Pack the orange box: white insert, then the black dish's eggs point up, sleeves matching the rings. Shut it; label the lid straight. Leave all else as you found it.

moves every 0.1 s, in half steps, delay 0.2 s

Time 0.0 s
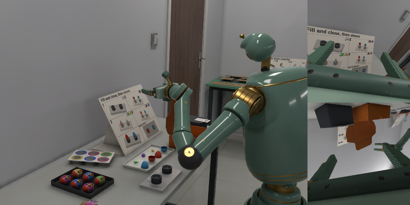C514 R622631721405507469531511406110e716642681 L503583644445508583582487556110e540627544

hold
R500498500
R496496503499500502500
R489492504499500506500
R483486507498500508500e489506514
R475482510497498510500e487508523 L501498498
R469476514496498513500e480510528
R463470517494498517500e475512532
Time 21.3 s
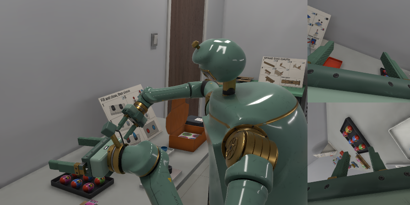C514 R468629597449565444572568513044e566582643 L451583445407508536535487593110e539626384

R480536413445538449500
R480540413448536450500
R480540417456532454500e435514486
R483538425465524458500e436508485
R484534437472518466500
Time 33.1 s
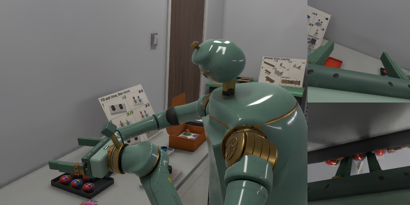C514 R441660563458553426587500451032e529611626 L451583445407508536535487593110e539626384

R506466510
R515438520502500501500
R533416534504498506500
R552406548505496512500
R576420559510494516500
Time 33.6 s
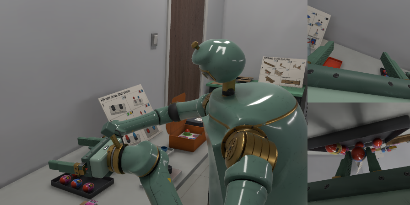C514 R444648567457553427587502450032e534604632 L451583445407508536535487593110e539626384

R593440565515494520500
R602458570518492522500
R606470574524492523500
R607480577530490526500
R606486580538488527500e618408491
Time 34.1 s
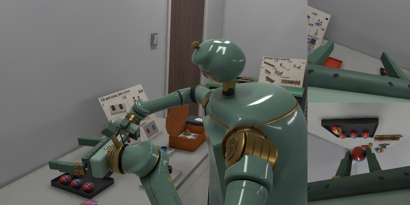C514 R468632585450556434586527457032e563582642 L451583445407508536535487593110e539626384

R602494583542486527500
R603498590549484528500
R602502592556482527500
R600506591561478525500
R603508595569476523500
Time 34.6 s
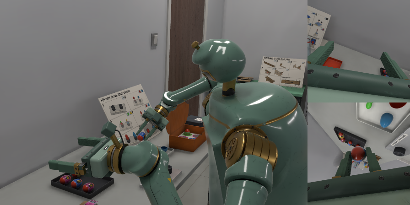C514 R497630608441566454578561487032e595563635 L451583445407508536535487593110e539626384

R602508596574474518500
R600508600576472513500
R590508595571472506500
R565504572553480501500
R536502540530488499500
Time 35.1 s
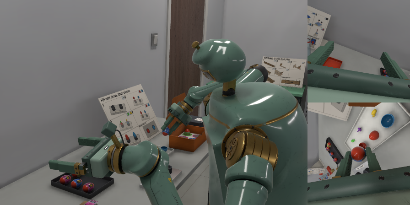C514 R524632633438577487564560548032e621562617 L451583445407508536535487593110e539626384

R524502529521492497500e515508487
R523500527519494498500e512508488
R523500527516494499500e511498487
R520500523516492499500e488454492
R519500520515490501500e460404496
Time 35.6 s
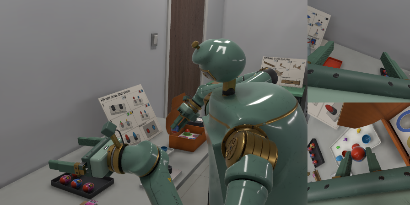C514 R532632642440580499560547565032e626563613 L451583445407508536535487593110e539626384

R519500520515492501500e434382499
R528496552529490496500e436406500
R535490597550482489500
R525504608555476487500
R502540583548478488500
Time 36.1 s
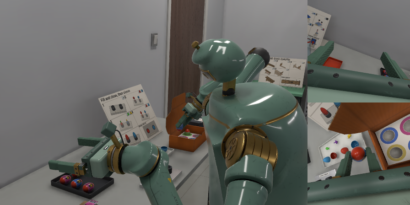C514 R539631656443581513553525581032e613541612 L451583445407508536535487593110e539626384

R488562552533486492500
R489566522516494494500
R498548504
R501520498502500501500
R499504497
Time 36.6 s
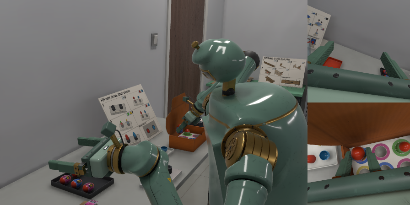C514 R539644668447580527544500590032e606547623 L451583445407508536535487593110e539626384

hold
hold
hold
R499516502
R498530504
R498534504
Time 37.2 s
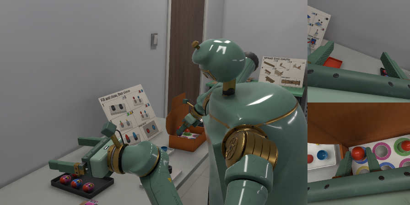C514 R539645668447580527544499590032e606549624 L451583445407508536535487593110e539626384

R501530503
R501524498
R501518498
R500510500
R502502501500500500510
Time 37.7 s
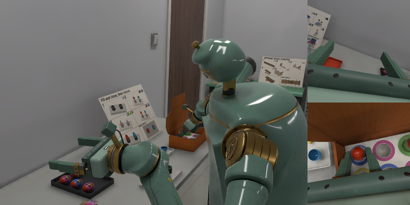C514 R538654669446580527544500590032e604554627 L451583445407508536535487593110e539626384

hold
hold
hold
R500494500
R508472497
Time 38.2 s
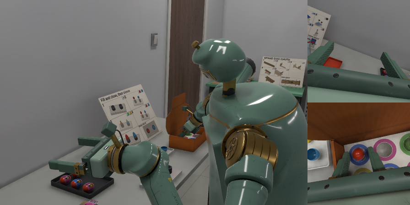C514 R538655669446580527544500590042e604554627 L451583445407508536535487593110e539626384

R518444491497500501500
R520416477490502502500
R515402460480508504500
R488424429466514506500e526460451
R456458403454520509500e507478477
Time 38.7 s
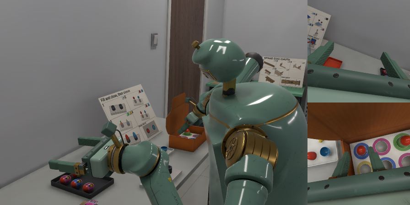C514 R542638664446581523547507588042e612544616 L451583445407508536535487593110e539626384

R436488393446524507500e490498506
R425504388440526504500e480514528
R417508391437528502500e465524545
R410508396434528499500e456534554
R407508399431530495500e448548561
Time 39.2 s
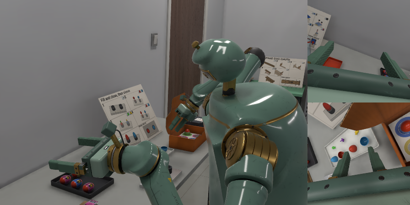C514 R525634636443582495564548561042e608543618 L451583445407508536535487593110e539626384

R403508402431530491500e436552562
R401504405433528487500e423556563
R401504407435528482500e416566559
R401504412439526479500
R396504416440524477500
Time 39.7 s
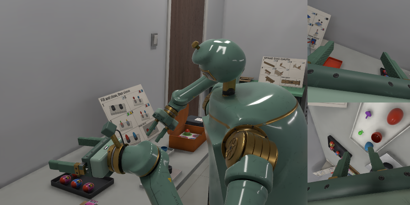C514 R498636611445574462579561505042e590556635 L451583445407508536535487593110e539626384

R393504419445522476500
R390504424451520474500
R389506435455518474500
R385508444459516474500
R378512458466514474500
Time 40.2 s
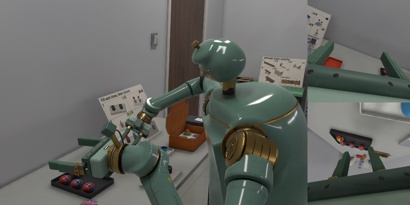C514 R469638591451561438587533464042e562582642 L451583445407508536535487593110e539626384

R375514468469512476500
R380522468477510480500e385576440
R393532468484508483500
R425536466490506488500
R462536468
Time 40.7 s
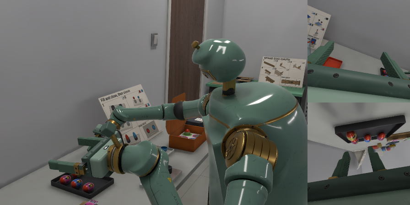C514 R437644582457553427587503451042e533609629 L451583445407508536535487593110e539626384

R485522481
R495508493500502500500
hold
hold
R495516487
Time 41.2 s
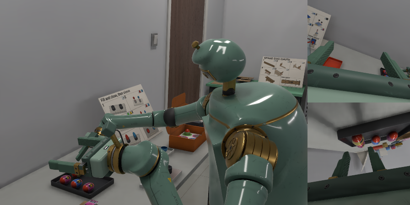C514 R432649578458553427586500450042e527613624 L451583445407508536535487593110e539626384

R489534472500498500500
R484540468
R485534471
R491526478
R494520486
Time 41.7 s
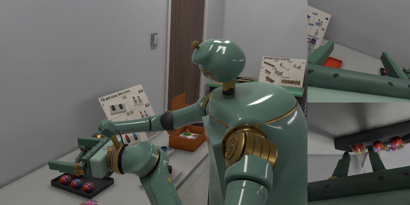C514 R429657572458553426587499451042e523617619 L451583445407508536535487593110e539626384

R496510494
R499502497500498500487
hold
hold
hold
